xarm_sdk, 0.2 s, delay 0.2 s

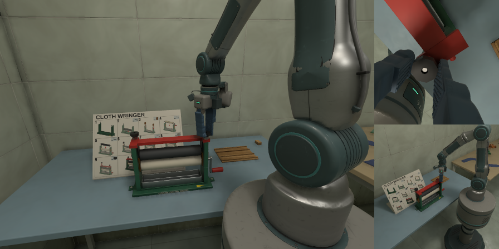R 332 195 234, 0 0 -100, 77 -63 0, 30. Base. Camera -294 220 481, 94 8 -33, 8 -100 -2
arm.set_servo_cartesian([331.9, 194.7, 233.8, -179.7, -0.1, 50.7])
arm.set_gripper_position(287)
base.move(0.0, 0.0, 0.0)

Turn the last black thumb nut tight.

arm.set_servo_cartesian([331.2, 193.1, 233.6, -179.8, 0.3, 45.8])
arm.set_gripper_position(214)
